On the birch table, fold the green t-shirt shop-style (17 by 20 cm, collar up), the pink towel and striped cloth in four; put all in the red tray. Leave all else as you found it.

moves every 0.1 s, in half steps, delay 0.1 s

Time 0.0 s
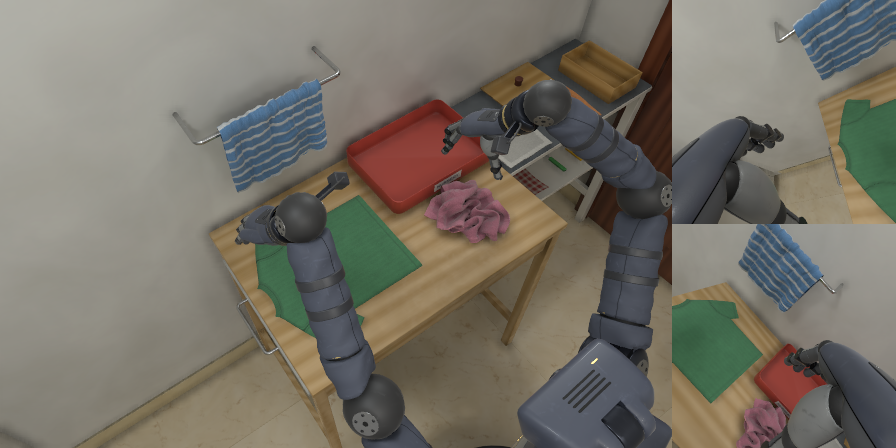C555 R551702432500600500424500564096t515488623i521606624m504606625r487607622l472604602e629707411 L459700383500600500577500436096t515512623i521394624m504394625r487393622l472396602e500706313

hold
B503500494
B511500480
B522499462
R500504508 L499504510 B531499447
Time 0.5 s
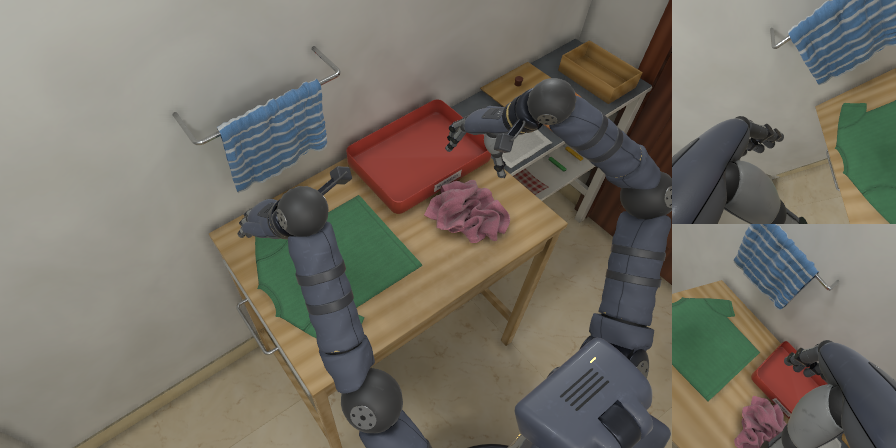C555 R556702435500600501427500569096t515488623i521606624m504606625r487607622l472604602e632707412 L461700391500600501573500432096t515512623i521394624m504394625r487393622l472396602e498706321

B536498439
B536498438
R503498497 B532498445
R504496493 B524499459
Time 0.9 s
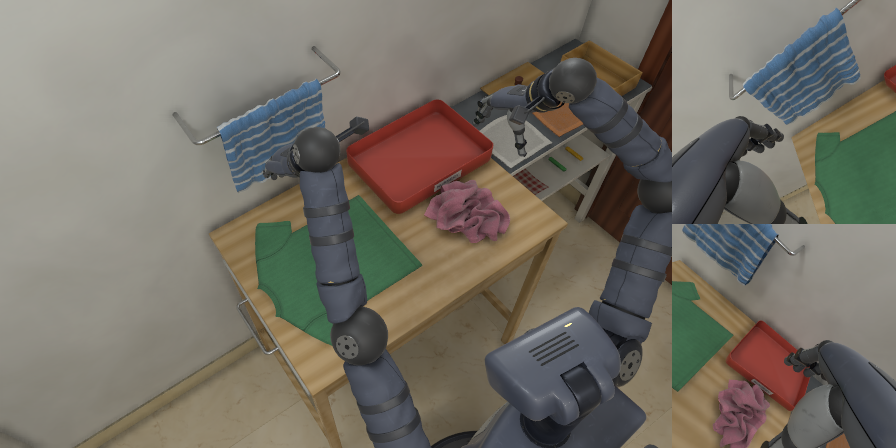C555 R573703453500600500442500581096t515488623i521606624m504606625r487607622l472604602e642708413 L471701428500600499558500419096t515512623i521394624m504394625r487393622l472396602e495706347

B513500477
R498496493 L498496491
R496496493 L496496491
hold
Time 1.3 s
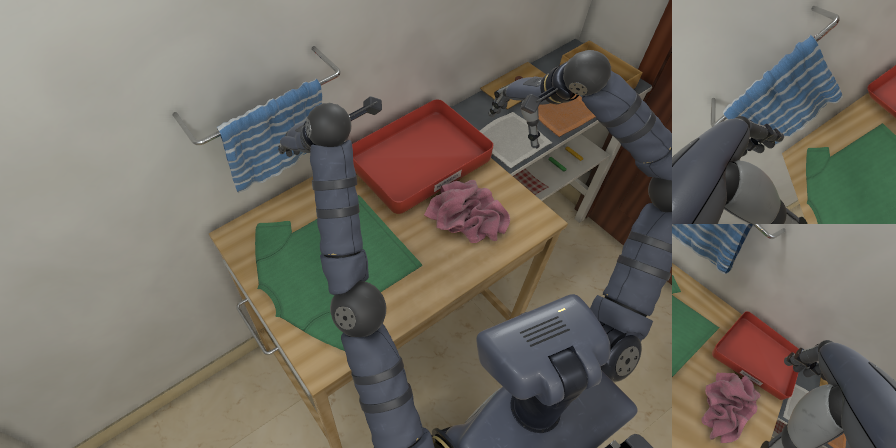C555 R575702454500600500444500583096t515488623i521606624m504606625r487607622l472604602e644707413 L473700431500600500556500417096t515512623i521394624m504394625r487393622l472396602e494706353

hold
hold
hold
hold
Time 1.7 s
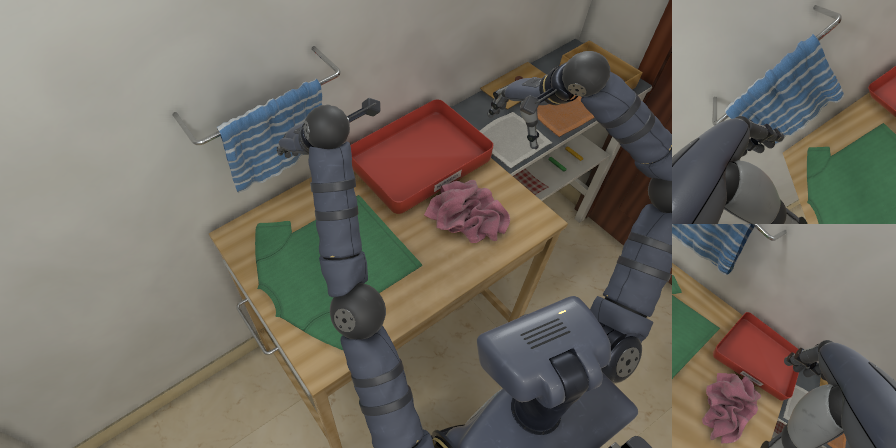C555 R575702454500600500444500583096t515488623i521606624m504606625r487607622l472604602e644707413 L473700431500600500556500417096t515512623i521394624m504394625r487393622l472396602e494706353

hold
L502512492t500497501i500502501m500501500r500501500l500501500
L503526488t500490503i500505502m500503501r500503500l500502501e427550502
L500540484t500495502i500503501m500502500r500503500e420554496
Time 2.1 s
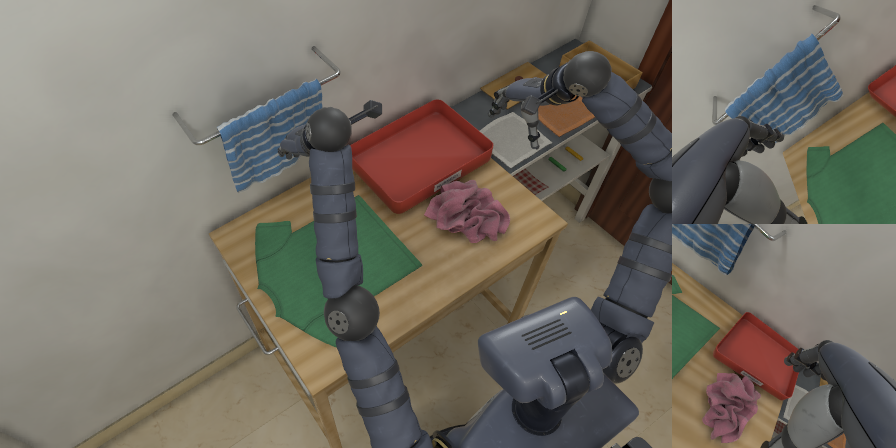C555 R575702454500600500444500583096t515488623i521606624m504606625r487607622l472604602e644708413 L473704429499600500557501418095t515507625i521398625m504396626r488395622l472397603e487711353

L503544480t500482503i500510502m500507500r500504500l500502502e430546490
L506548477t500501500i500499500m500499500e434544483
L509552475t500490502i500503501m500502501r500504500l500504502e436538477
L509558473t500507498i500494498m500503500r500503500l500502501e436536469
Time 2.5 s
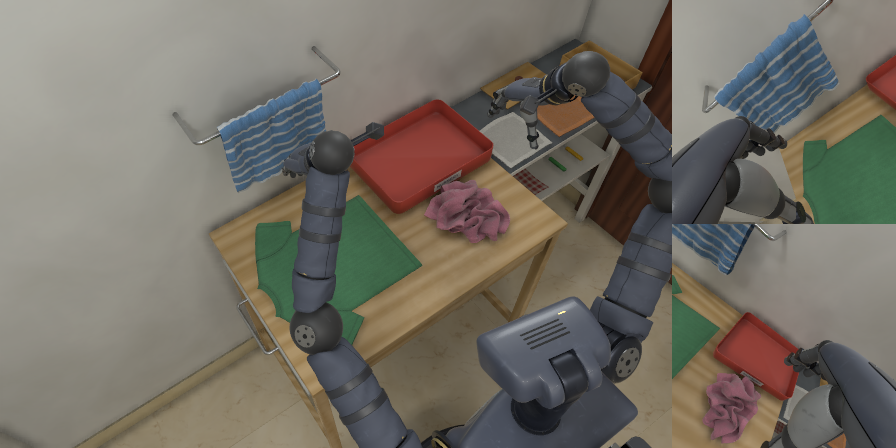C555 R575702454500600500444500583096t515488623i521606624m504606625r487607622l472604602e644707413 L475714425499600500557500418083t515499627i521403627m504398626r488400622l472402606e472721350

L508566469t500503498i500502498m500507499r500505500l500503502e437534463
L509574465i500503498m500503499r500505500e438532453
L512578464t500497499i500506499m500504500r500505500l500504502e441522443
L513584460i500502499m500505500r500505500l500502501e444516438
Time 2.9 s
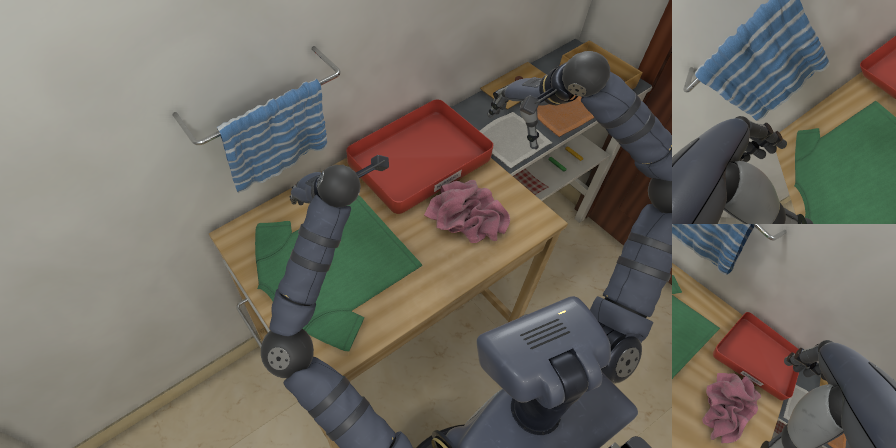C555 R574702454500600500444500583096t515488623i521606624m504606625r487607622l472604602e644708413 L476728418499600500557500418082t515502624i521407625m504403625r488405622l472405607e458727341

L513590458t500492500i500505500m500509500r500505500l500505502e449514435
L514594456t500496500i500505500m500505500r500505500e455528445
L514596456t500493500i500506500m500508500r500505500l500507501e460542456
L514596456t500496500i500505500m500505500r500505500l500506501
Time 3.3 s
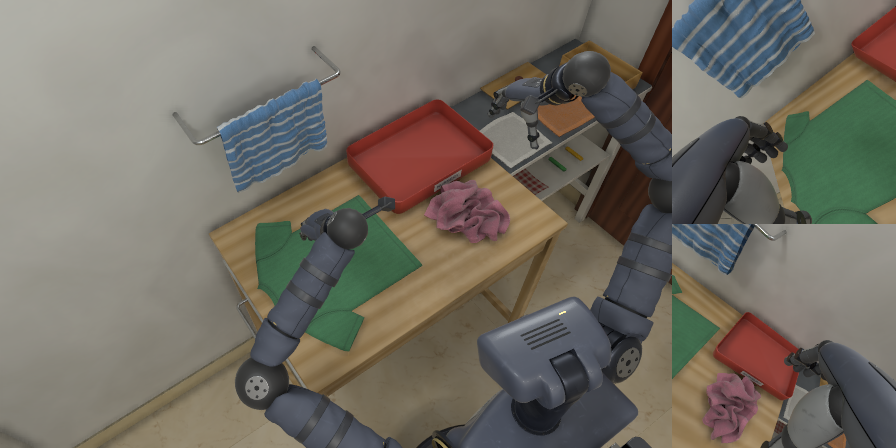C555 R575702454500600500444500583096t515488623i521606624m504606625r487607622l472604602e644708413 L479751408500600500557500418065t515494625i521414625m504413625r488412621l472413609e448733329

L513592458t500492500i500505500m500508500r500509500l500505500
L511586459t500496500i500505500r500505500l500505500
L512582462t500493500i500505500m500505500r500505500
L511576466t500496500i500505500m500505500r500505500l500505500
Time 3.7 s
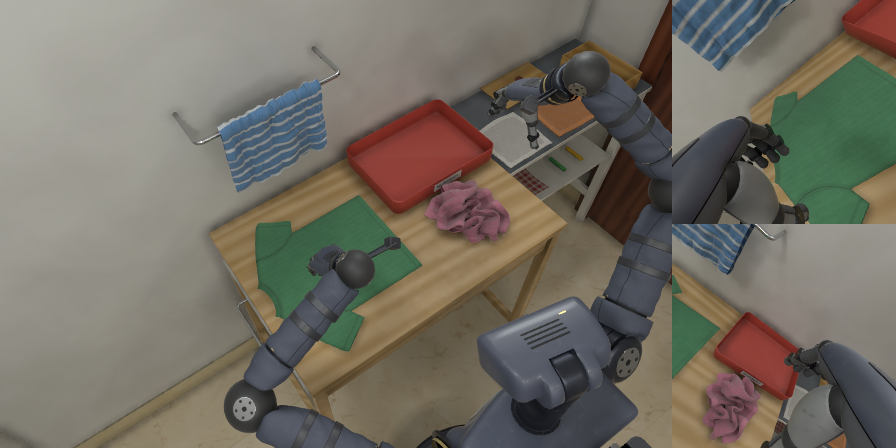C555 R574702454500600500444500583096t515488623i521606624m504606625r487607622l472604602e644707413 L482769399500600500557500417052t515487625i521420625m504420625r488419622l472419609e443743323

L511570468t500493500i500505500m500505500l500505500
L508560471t500496500i500505500m500505500r500505500l500505500
L507554475t500496500i500505500m500505500r500505500l500505500e491520479
L506548479t500496500i500505500m500505500r500505500l500504500
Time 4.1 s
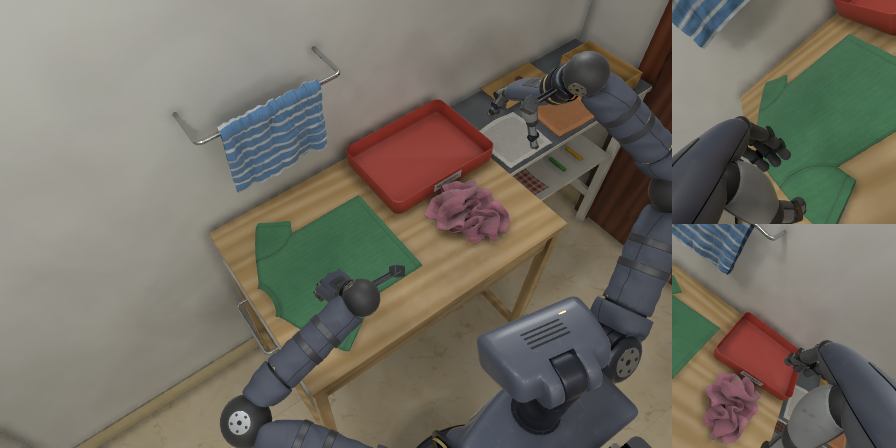C555 R574702454500600500444500583096t515488623i521606624m504606625r487607622l472604602e644708413 L483782393500600500556500417041t515482625i521426625m504426625r488425622l472425609e440750318

L507542481t500496500i500505500m500505500r500505500l500504500
L505536483t500496500i500504500r500504500
L504532485t500496500i500502500m500501500
L503520490t501484496i500508498m500504498
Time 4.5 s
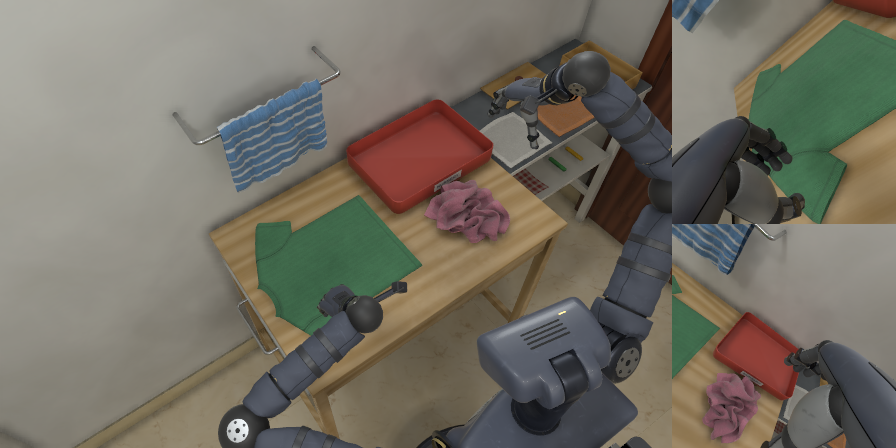C555 R574702454500600500444500583096t515488623i521606624m504606625r487607622l472604602e644708413 L484790390500600500557500418031t515477625i521430625m504430625r488430622l472428609e439754316

Lt500496499i500502500m500502500
Lt500502500i500499500m500500501
Lt499507502m500498501
hold
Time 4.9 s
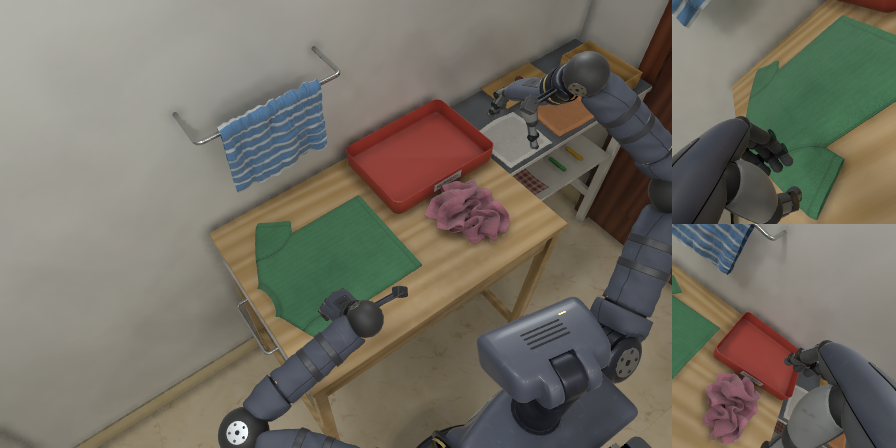C555 R575702454500600500444500583096t515488623i521606624m504606625r487607622l472604602e644708413 L484790390500600500557500418028t515474624i521431625m504431626r488430622l472428609e439754315

R498502499
R490506499498500501500
R482512499495502505500
R471518499490502508500
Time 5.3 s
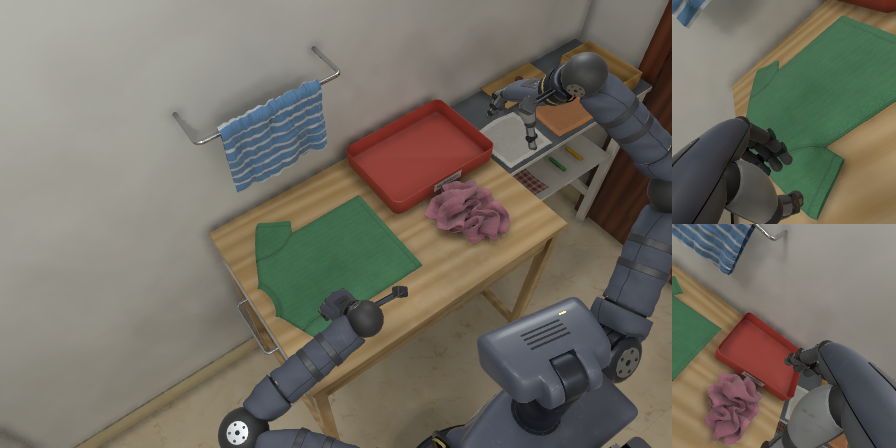C555 R572704453498600497444501583096t515488623i521606624m504606625r487607622l472604602e643708414 L484790390500600500557500418030t515476625i521431625m504431625r488430622l472428609e439754315

R461526498487502511500
R452532496482502514500
R444540493478504515500
R437546490473506516500
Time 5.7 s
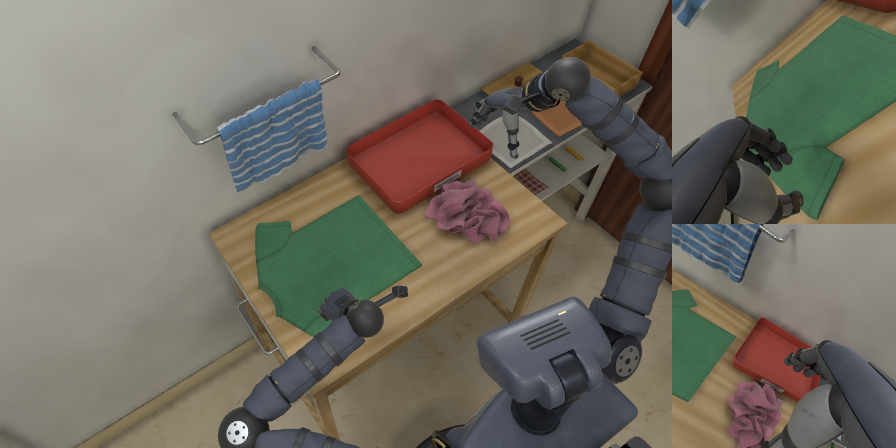C555 R561711452488598483446507584096t515488623i521606624m504606625r487607622l472604602e641710417 L484790390500600500557500418030t515476625i521431625m504431625r488430622l472428609e439754315

R429550486468508519500
R423554480463510521500
R420560475457512522500
R419564470451514520500
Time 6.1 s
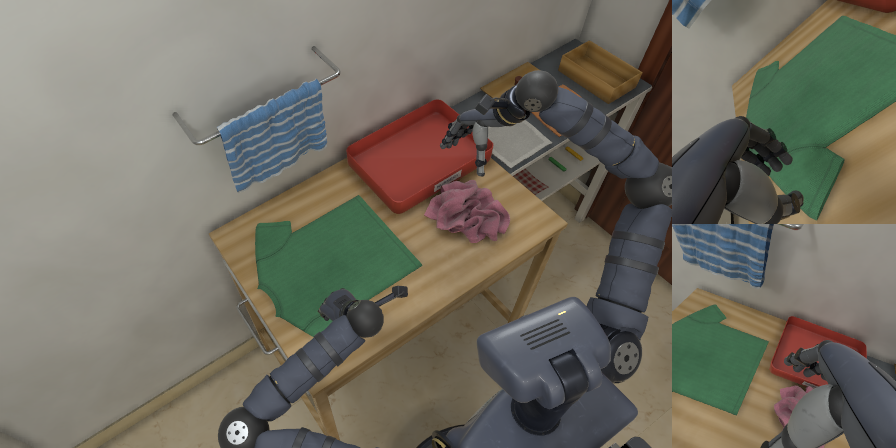C555 R543723446471586458450524583096t515488623i521606624m504606625r487607622l472604602e636716422 L484790390500600500557500418030t515476625i521431625m504431625r488430622l472428609e439754315

R418564466444518518500e475542533
R418566460437522519500e474550535
R419568456430524515500e475556533
R422566452422526513500e473558530
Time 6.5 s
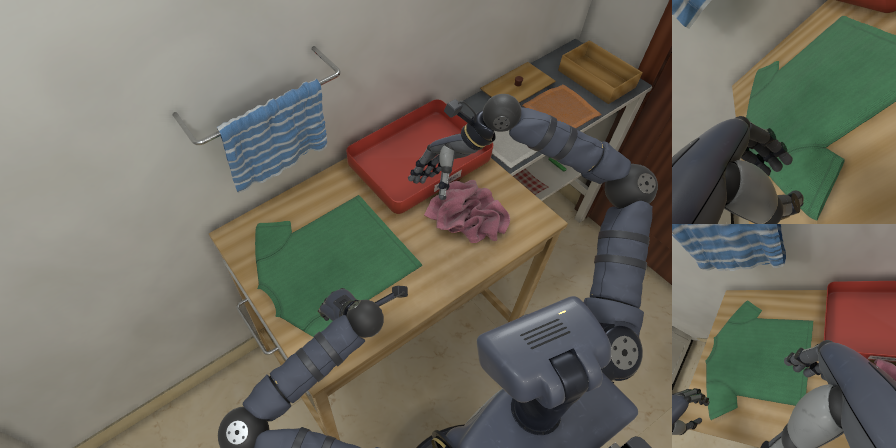C555 R527735438456560433457551574096t515488623i521606624m504606625r487607622l472604602e631725429 L484790390500600500557500417030t515476625i521431625m504431625r488430622l472428609e439754315

R426562452415530509500e476560527
R432562453411534501500e477566525
R435562456404536495500e482574522
R440562459397536491500e485580519
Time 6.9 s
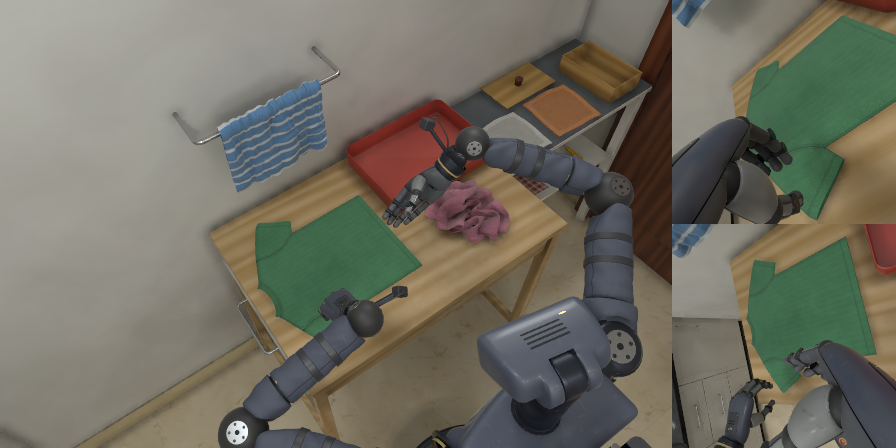C555 R511746428436509423469588536096t515488623i521606624m504606625r487607622l472604602e626739435 L484790390500600500557500418030t515476625i521431625m504431625r488430622l472428609e439754315

R447564465391538484500e484578514
R452566471386538478500e489584510
R457562476381538473500e493584504
R457540489375540473500
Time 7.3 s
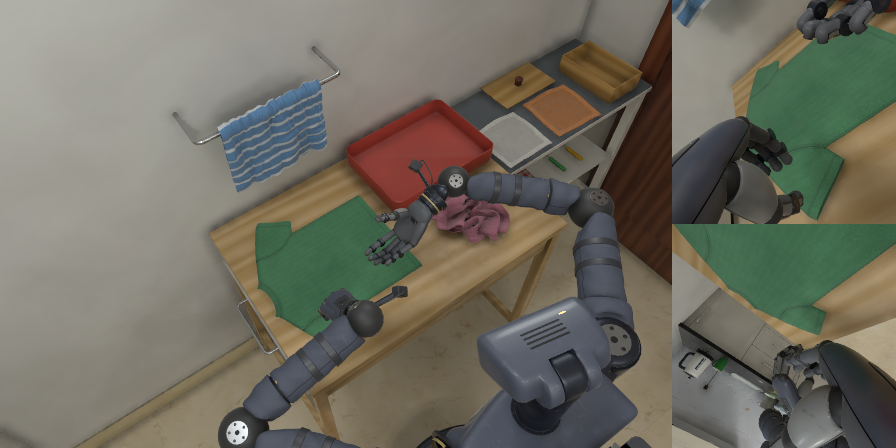C555 R499758423416466457482591463096t515488623i521606624m504606625r487607622l472604602e623757437 L484790390500600500557500418030t515476625i521431625m504431625r488430622l472428609e439754315

R458504510376544478500
R461468531387548481500e498512499
R467450545399548484500e498480501
R477450550405548485500e499466502
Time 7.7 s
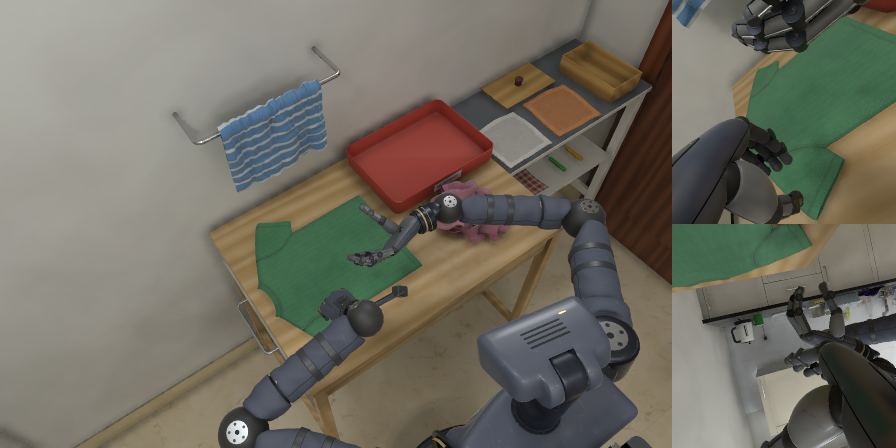C555 R491753431407468519469538413096t515488623i521606624m504606625r487607622l472604602e622761437 L484790390500600500557500418030t515476625i521431625m504431625r488430622l472428609e439754315

R486468552407546484500e499468502
R497484551409546482500
R504502547412546481500
R513518537412546479500e502466499
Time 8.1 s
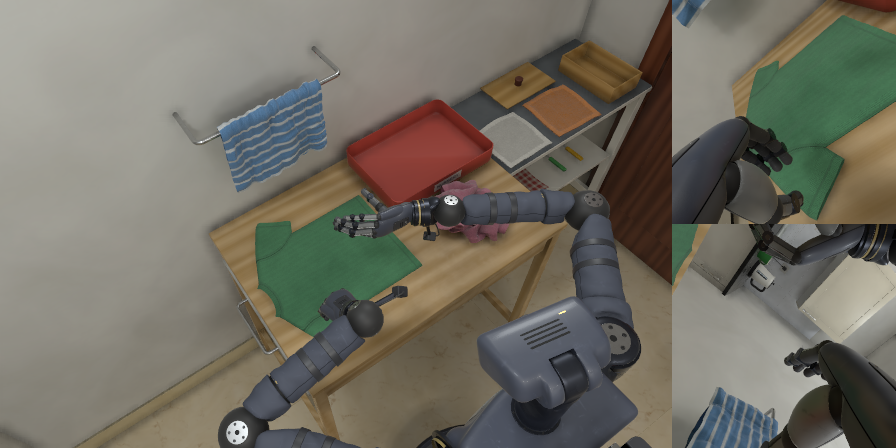C555 R490751443420507559440485421096t515488623i521606624m504606625r487607622l472604602e622753437 L484790390500600500557500418030t515476625i521431625m504431625r488430622l472428609e439754315

R521534528417546478500
R530544520421546479500
R535546517425548480500
R536544512430548484500
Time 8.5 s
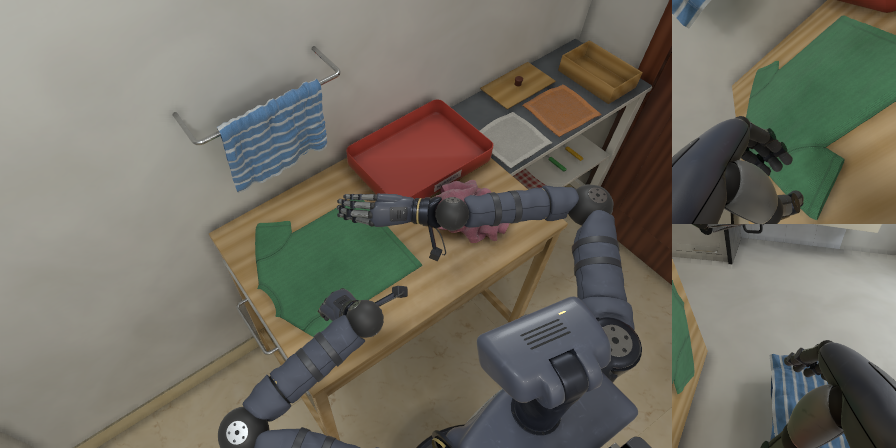C555 R498763448450560562414459471096t515488623i521606624m504606625r487607622l472604602e622749437 L484790390500600500557500417030t515476625i521431625m504431625r488430622l472428609e439754315

R537540508435548487500
R538538506440550491500
R539536502444548492500
R540534498451546491500
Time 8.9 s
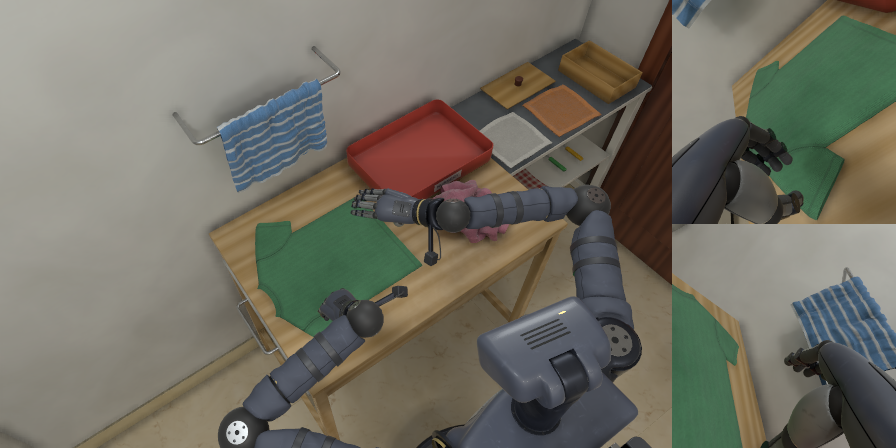C555 R507772448474586543410462520096t515488623i521606624m504606625r487607622l472604602e620750437 L484790390500600500557500417030t515476625i521431625m504431625r488430622l472428609e439754315

R540528496454546492500e489510501
R539526494459544491500e491514502
R537524491465540493500e491518502
R536520491469538492500e493516502
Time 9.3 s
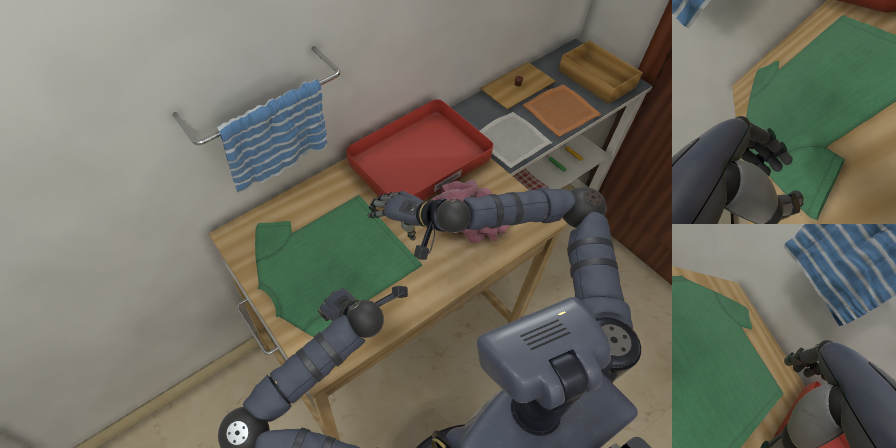C555 R516778446488597522421477556096t515488623i521606624m504606625r487607622l472604602e619753438 L484790390500600500557500418030t515476625i521431625m504431625r488430622l472428609e439754315

R536518489473534493500e496508501
R534516490477530492500e494508500
R529512491481528493500e494508500
R525510490483524493500e496508501
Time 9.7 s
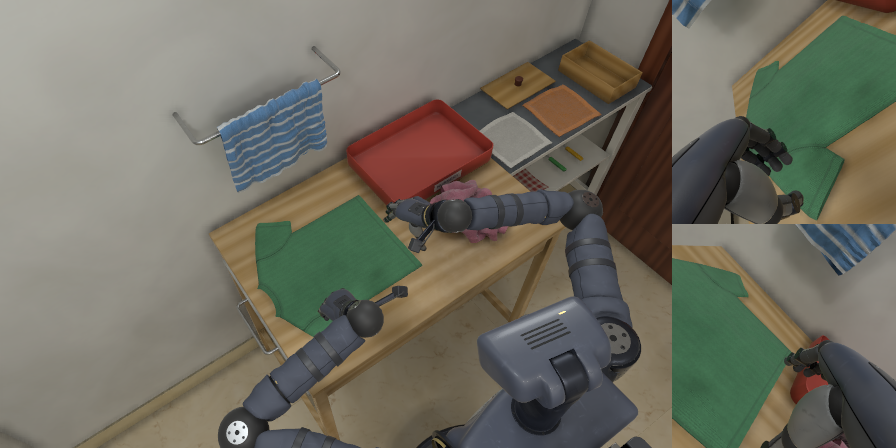C555 R522781443496599509433490574096t515488623i521606624m504606625r487607622l472604602e618755438 L484790390500600500557500417030t515476625i521431625m504431625r488430622l472428609e439754315

R521508491487520495500e496506501
R518504494491516496500e496506501
R514504495493512496500
R509504496495508497500
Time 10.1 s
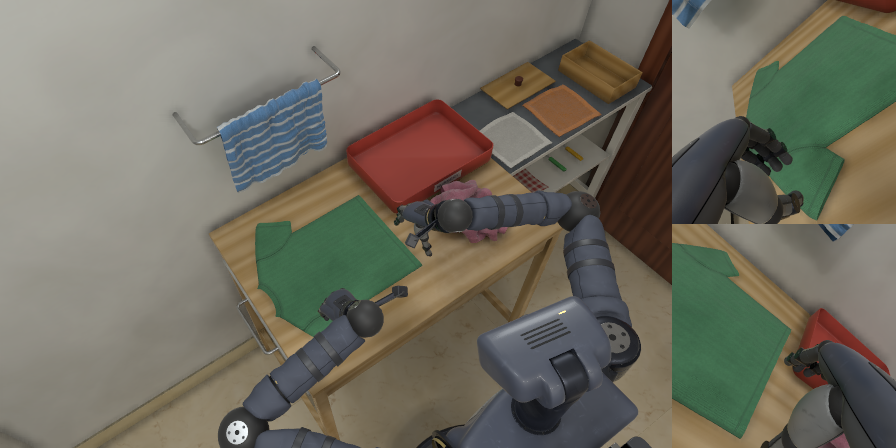C555 R526782442499600501443499582096t515488623i521606624m504606625r487607622l472604602e617757438 L484790390500600500557500417030t515476625i521431625m504431625r488430622l472428609e439754315

hold
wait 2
Ri499500500m500496500
Ri498500500m500476497r500484501l500495502
Ri496500500m501449480r500456492l502471507
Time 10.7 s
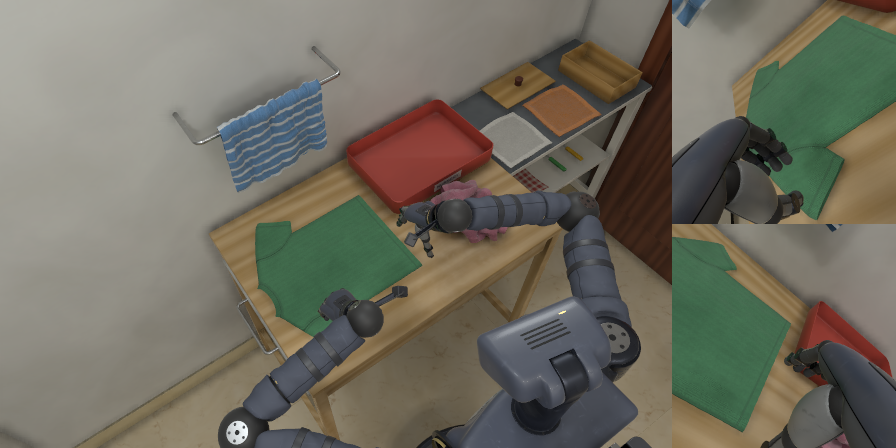C555 R527783441500600500444500583096t515488623i521606624m504604625r487606622l472604602e617756438 L484790390500600500557500418030t515476625i521431625m504431625r488430622l472428609e439754315

Ri495500500m502445456r502438465l506442491
Rm502465456r503452448l507441463
Rm501488473r502478457l505467455
Rm501497492r501496480l501493467
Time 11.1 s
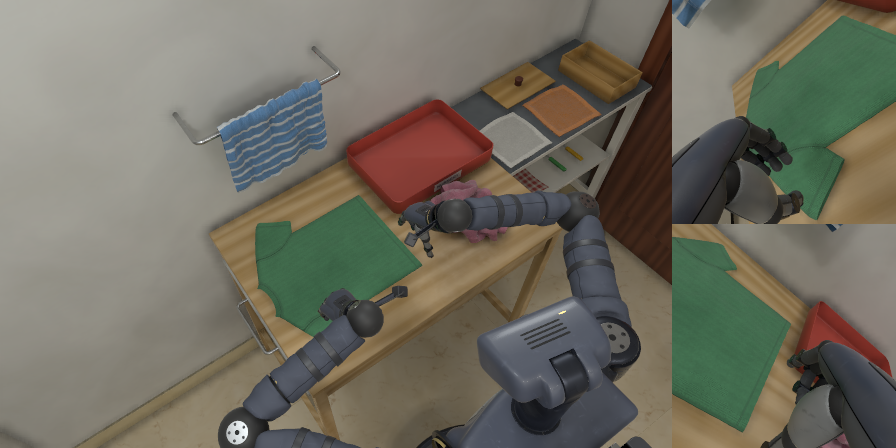C555 R527783441500600500444500583072t515488623i516604624m506545581r490540580l479539583e617756438 L484790390500600500557500418030t515476625i521431625m504431625r488430622l472428609e439754315

Rm500499495l500500489
Rt500501501i500501500r500500498l500500495
R501500498499496502500r500501496 L500502500
R501500498501490502500t500502501i500499500
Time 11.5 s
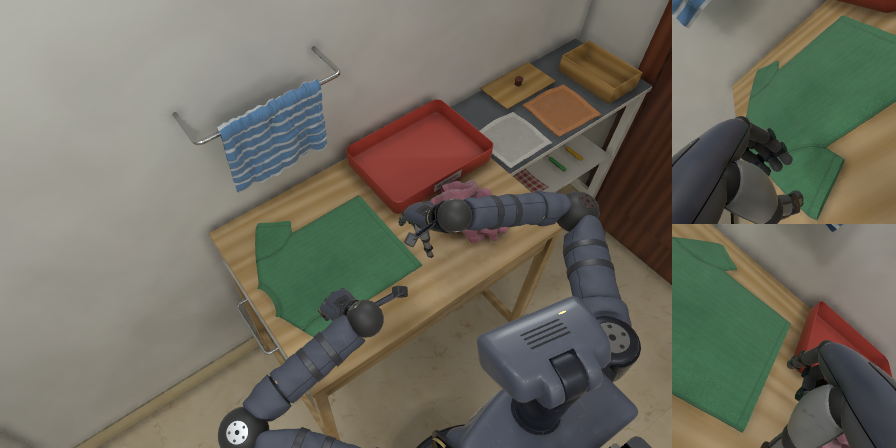C555 R527783441500600500443500582071t515488623i515604624m506544574r490540568l478539560e617757438 L484790390500600500557500417030t515476625i521431625m504431625r488430622l472428609e439754315

R501500498501486502500t500504501i500495501 L501504498
R501498498502486501500t500502501i500498501 L501506498
R501500498502484501500t500502500
R501500498503484503500t500503500i500499500 L498506499
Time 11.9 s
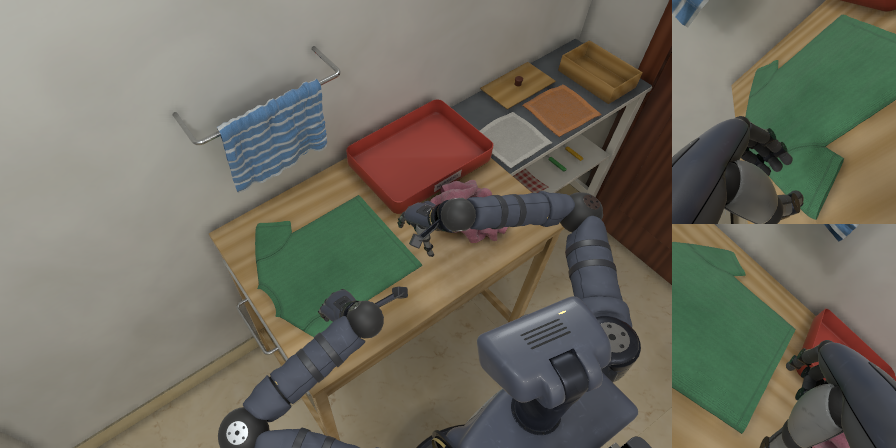C555 R527783441499600501436498577066t515492624i515602625m506544574r490540566l478539560e620757438 L484791390500600500556500417030t515476625i521431625m504431625r488430622l472428609e439755315

R502500499503482503500t500504501i500494501 L500506500
R502500499503480503500t500501500i500498500 L501506498
R501502496503480503500t500507501i500494501l501500499 L501506498
R501502496506478502500t499500500i500499500l501500500 L499508498
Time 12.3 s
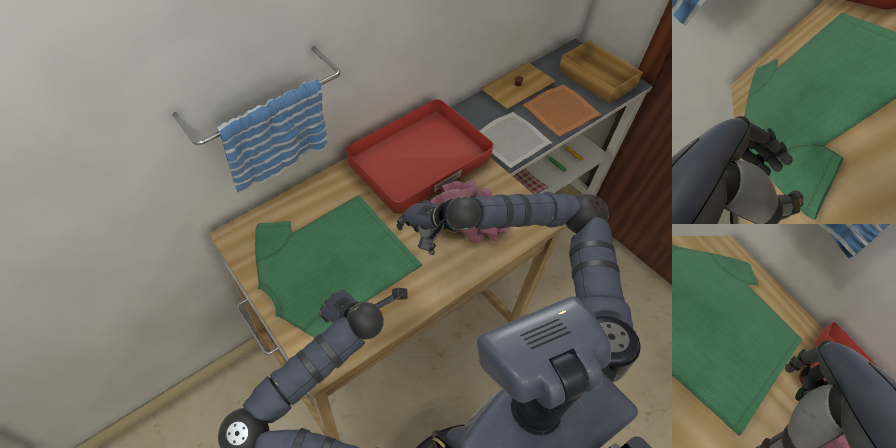C555 R527783441497600504426495567061t516495625i515598626m506544574r490540566l478539560e624759437 L484792389500600500556500417030t515476625i521431625m504431625r488430622l472428609e439755315

R501502496506476502500t500505501i500495501 L499510498
R501504496506476502500t500517501i500482501m500500497r500500498l500501498 L499510498t500501500i500499500m500499500r500499500l500499500
R501504496508474502500t500502499i500497499m501500500r500500501l500501500 L501508498
R501504496508472502500t500498499m500500501r500500501 L500508500
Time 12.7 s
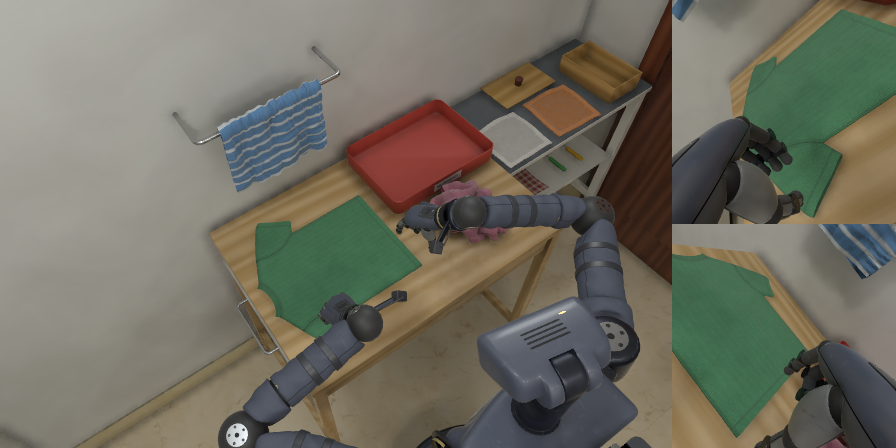C555 R527783440495600507416492553043t515506626i515585627m506544573r490540565l479539559e627760436 L484794389500600500557500418031t515476625i521430625m504430625r488430622l472428609e439757314

R501506496508470502500t500496499i500506499r500500501l500500501 L500510500
R501508498510470501500t500504500i500495500m499500500 L499512498
R501508496512470501500t500499499i500498500 L499512496
R501508496512470501500t500502500i500496500 L499512498
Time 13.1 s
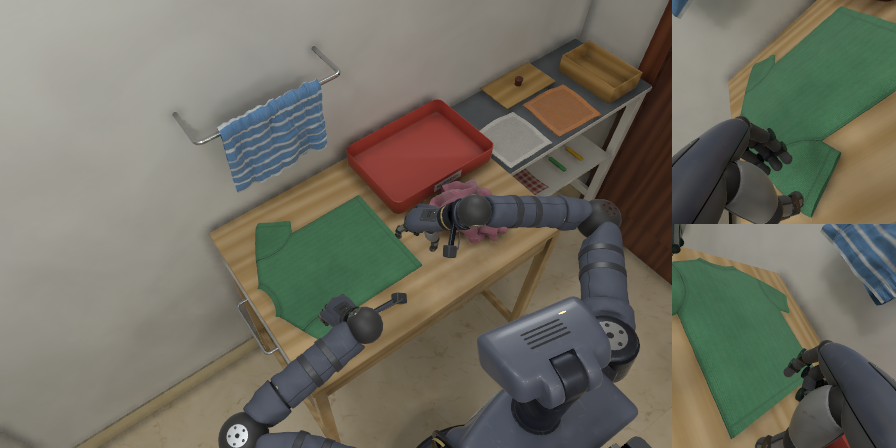C555 R527785440492599513406488532046t515504625i515587626m506544574r490540566l479540559e631762435 L484797389500600500556500417032t515476625i521430625m504430625r488429622l472427609e438758313

R501510496512470501500t500503500i500498500 L499512498
R501512496515470500500i500495500m501500500e518500496 L499512498t500501500i500499500m500499500r500499500l500499500
R502514494515470500500 L499514498
R501514496515472500500t500503500i500496500 L499514498
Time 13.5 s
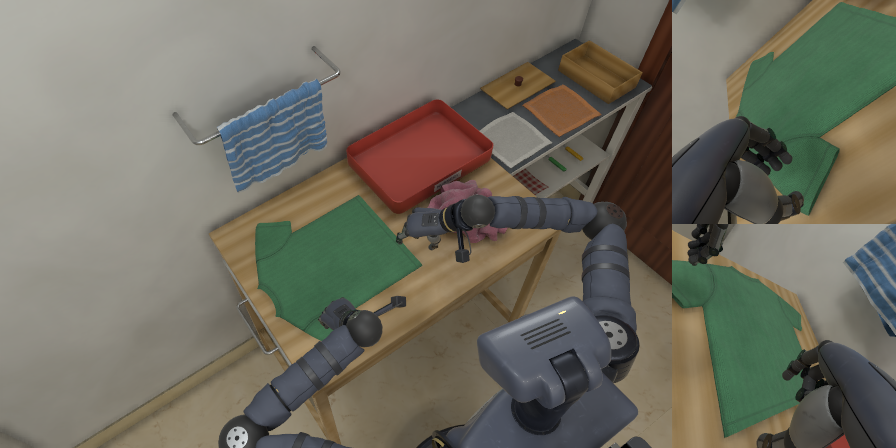C555 R527787439488597521401486509042t515507625i515584626m506544574r490540566l479540559e634763434 L484799388500600500557500417032t515477625i521429625m504429625r488429622l472427609e438760313

R501516496515472500500i500497500 L499512496
R503518497515472500500t500505500i500496500 L499512498
R503518497515474500500t500505500i500493500 L501512498
R501518496515476500500t501517498i501482497m500500497r500500497l500500498 L501512498
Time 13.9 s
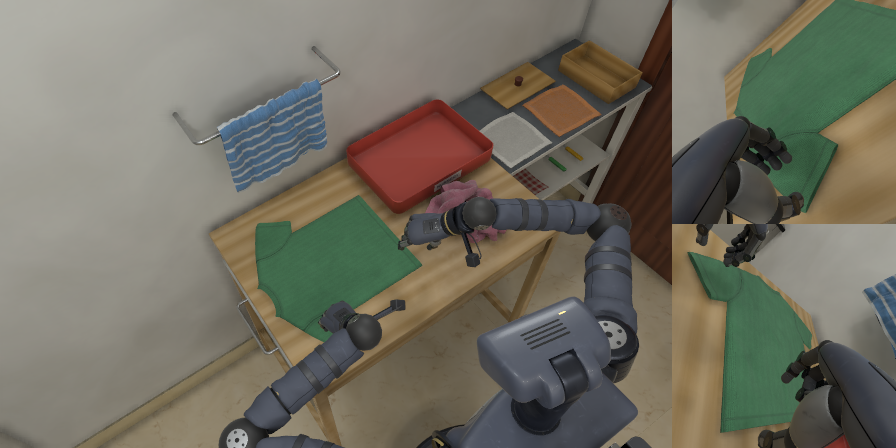C555 R527790438483594528402486487036t515510625i515579626m507544574r490540566l479540559e636765434 L483802388500600500557500418033t515477625i521429625m504429625r488428622l472426609e438761312

R501518496515476500500t500503500i500499500m500500501r500500499l500499500 L499510498
R501518498515478500500t500503500i500503500r500500501 L499510498t500501500i500499500
R501518498515480500500i499507501 L499510498
R501518498513480499500t499501500i499501500r500500501 L499510498
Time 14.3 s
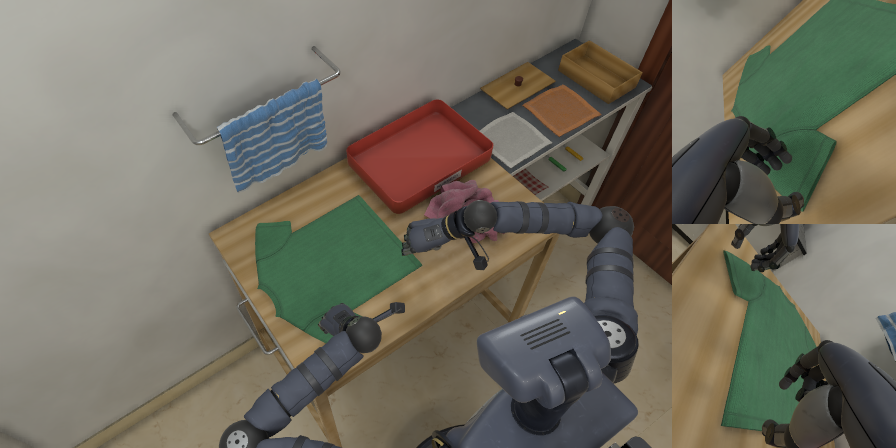C555 R527794438478591535405489470027t515517625i516575625m507543574r490540566l478539559e638766433 L483804387500600500556500417034t515478625i521428625m504429625r488428622l472426609e438762311

R502518499513482499500t500504500i500496500m500500499 L499508498
R502518499511484499500t500502500i500499500 L501508498m500499500r500499500l500499500
R502516499510486501500t500506499i500496499r500500499l501501500 L500508500
R500516500510488501500t500501500i500501500r500501500 L500508500
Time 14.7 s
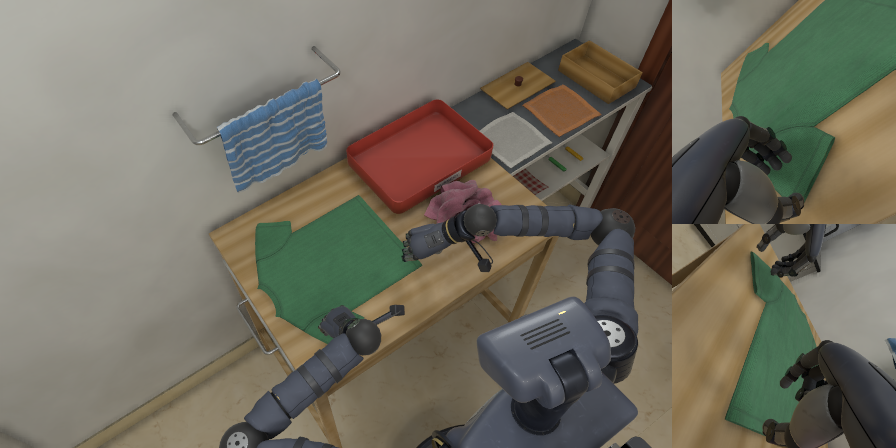C555 R527798438474588540410493457023t515520625i515573625m507543574r490540566l478539559e639767432 L483806387500600500557500418035t515478624i521428625m504428625r488428622l472426609e438763311

R500516500508488500500i500500501m500500501r500501500 L499506498
R501516498508488500500r500500501 L499504498
R502522499508490500500i500499500 L500504500
R501530498508492500500r500499500 L500504500
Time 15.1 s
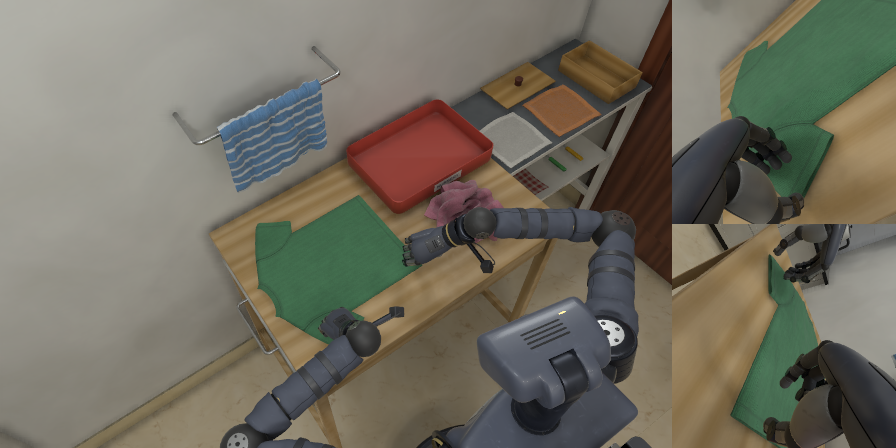C555 R527801438470585543414496449022t515521625i515573626m507543574r490541566l479539559e640769432 L483807387500600500557500417035t515478624i521428625m504428625r488427622l472426609e438764310

R500536500509492498500 L500504500
R501534498510492501500 L499504498
R501522498 L501504498
hold
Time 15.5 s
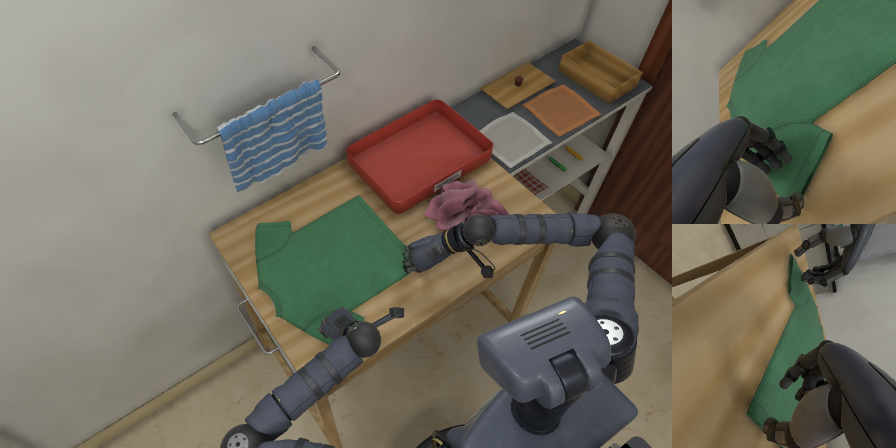C555 R527808438467582547417500444022t515521625i515572625m507543575r490540566l479539559e640772431 L483809387500600500557500418035t515478624i521428625m504428625r488427622l472426609e438764310

R500502500
hold
R500500500501500498500
R500500500 L499500502
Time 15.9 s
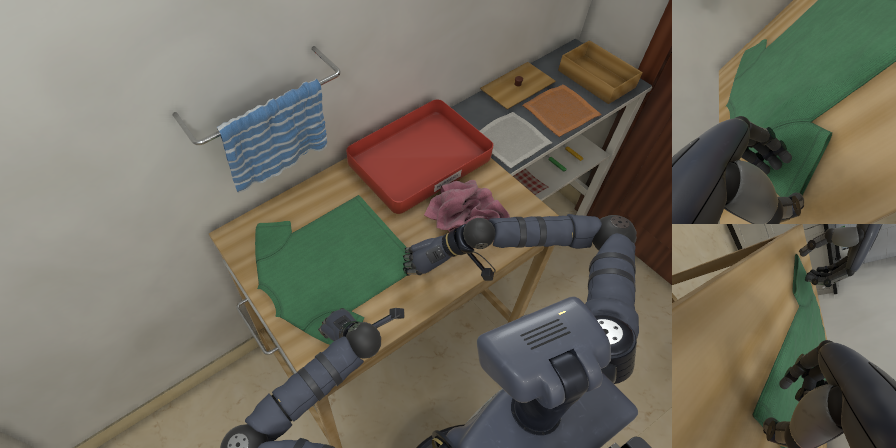C555 R527809438467582547417500444022t515521625i515572625m507543575r490540566l479539559e640772431 L483809387500600500557500418035t515478624i521428625m504428625r488427622l472426609e438765310

R498502499 L498502501
R499506498 L497506503
R499510496 L497510503e500498500
R499510496 L497510503
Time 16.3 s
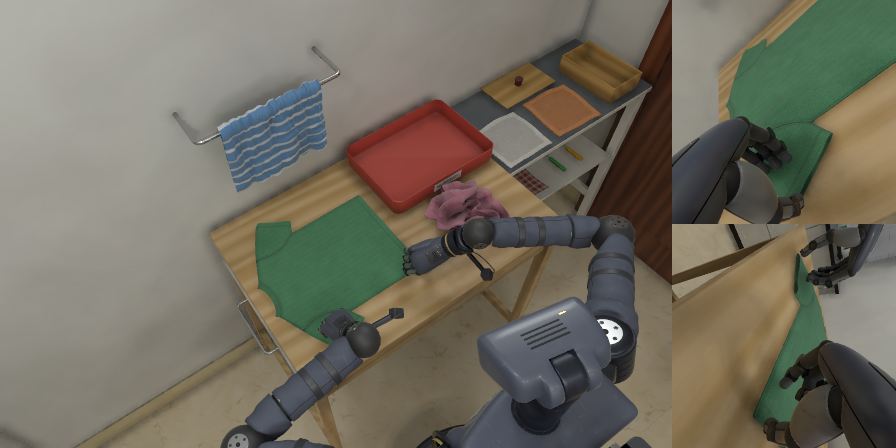C555 R527810438468582548417500444022t515521625i515572625m507543575r490540566l479539559e640772431 L482809387500600500556500417035t515478625i521428625m504428625r488427622l472426609e438765310

R499510496 L497508503
R501508496 L497506503
R501506498 L499506504
L499504502
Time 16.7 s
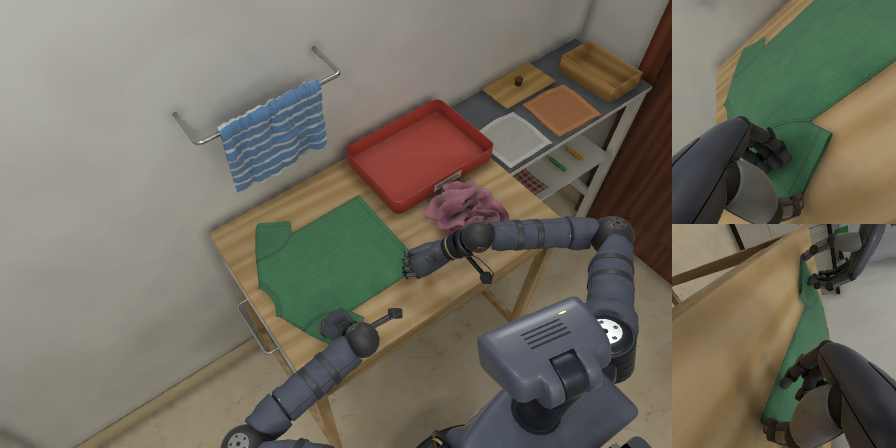C555 R527812437468582547417500444022t515521625i515572625m507543575r490540566l479539559e640773431 L482811388500600500557500418035t515478625i521428625m504428625r488427622l472426609e438765310

hold
hold
R500502500 L501502498
R500504500 L500504500
R500504500 L500504500
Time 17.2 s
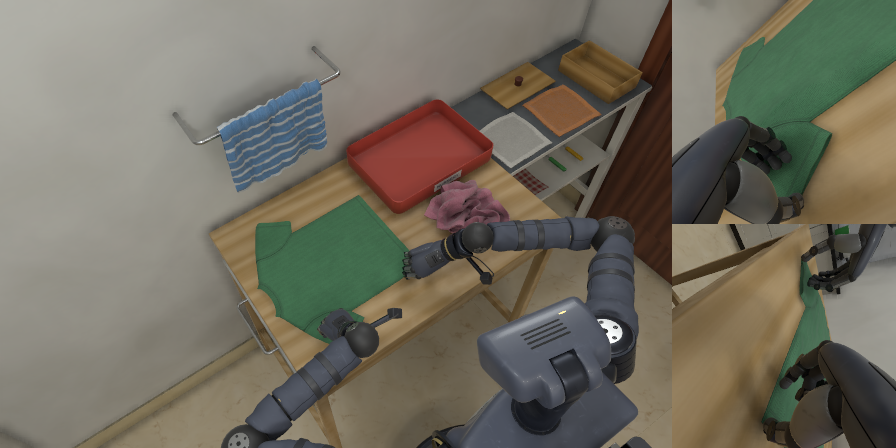C555 R527812437468582548417500444022t515521625i515572625m507543575r490540566l479539559e640773431 L482812388500600500557500417035t515478624i521428625m504428625r488427622l472426609e438765310

R500504500 L500506500
hold
R500504500
Li500500501
Rt501501500 Lt501501500
Lt501499500i500501501m500501501r500502500l501502500
R498504499t501511498i501491498m500500498r500501499l500500499 Lt501492499i500503500m500502500r500506500l500506500
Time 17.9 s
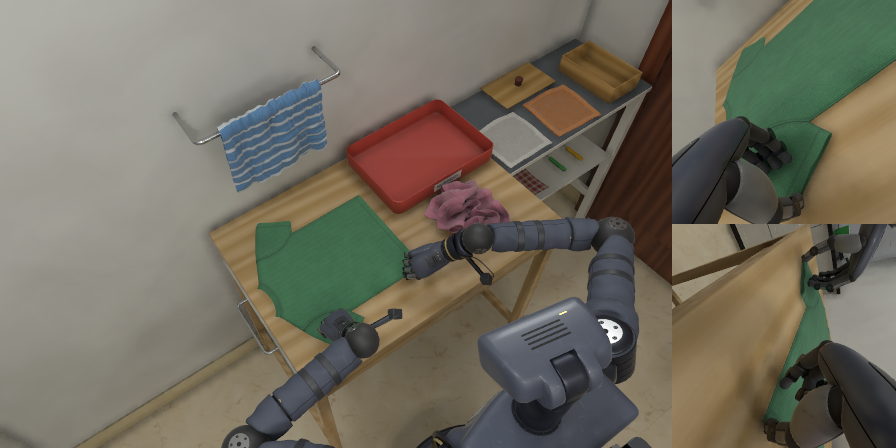C555 R527812437468582548417500444022t514521625i515572625m507543575r490540566l479539559e640773431 L482812388500600500557500418035t515478624i521429626m504428625r488427622l472426609e438765310

R496504499t502522495i502480495m500500497r500500497l500500497 L498506501t501483496i500508498m500504499
R496504499t504534488i505467488m500500497 L497506503t502472492i500514496m500508498r500505500l500505500
R497502497t505536483i506465483m500500497r500500497 Lt503469487i500518494m500510497r500503500l500503500
R497500497t503522490i504480490m500500497r500500497l501500498 L498502501t503477490m500509498r500504500l500503500
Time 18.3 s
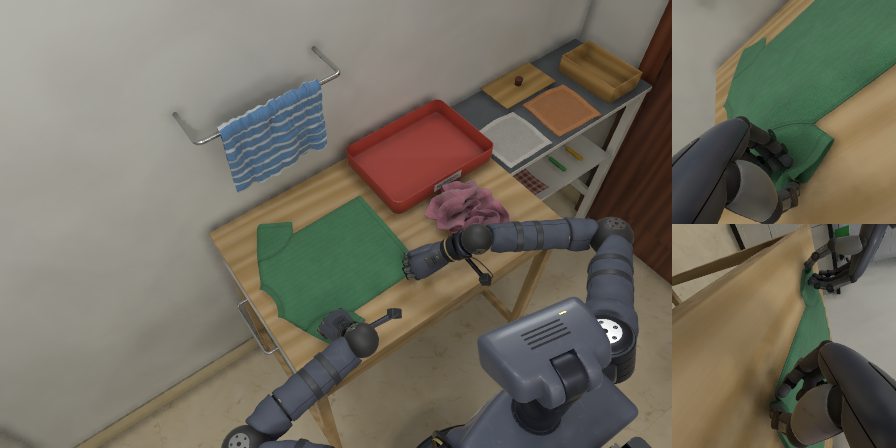C555 R526813436468582548417500444000t516540620i517555621m507543571r490540563l479540557e639773431 L481812389500600500557500417001t517454618i521440623m504436623r488434622l472432609e438766310

R497500497t502515495i503486495m500500497r500500497l501501498 L497500503t501488495i500510497r500504500l500504500
R497500497t501508498i501493498m500500497r500500497l501501498 L497500503t501491497i499509498r500504500l501504500
R497502497t501504499i500496499m500500497r500500497l500500498 L497502503t501490496i499511497m500504499r500504500l501504500
R497504497t500506498i499493498m500500497l500500498 L497502503t501491496i499511497r500504500l500504500
